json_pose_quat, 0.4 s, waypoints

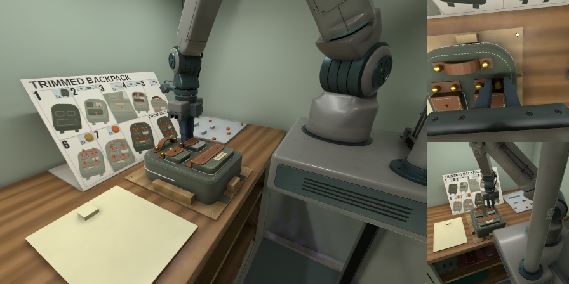R 451 142 89, 0 0 -100, 2 -100 0, 20. Base. Camera 94 587 324, 46 -79 -40, -86 -51 3
{"arm": {"position": [0.451, 0.142, 0.089], "rotation": [0.001, -1.000, -0.012, 0.000], "gripper": 0.020}, "base": [0.000, 0.000, 0.000]}

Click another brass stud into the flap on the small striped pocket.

{"arm": {"position": [0.452, 0.142, 0.101], "gripper": 0.018}}
